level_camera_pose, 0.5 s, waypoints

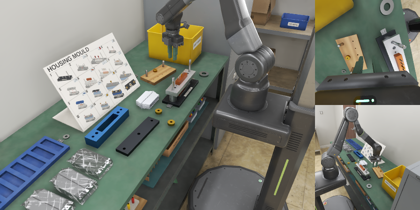R 65 630 1291, 1 100 -1, 65 -1 -76, 24. Base. Camera 761, -1 59 81, 100 2 0
R516658573501600499565499424024 B500500500

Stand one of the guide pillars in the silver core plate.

R504671599500600500530500404024
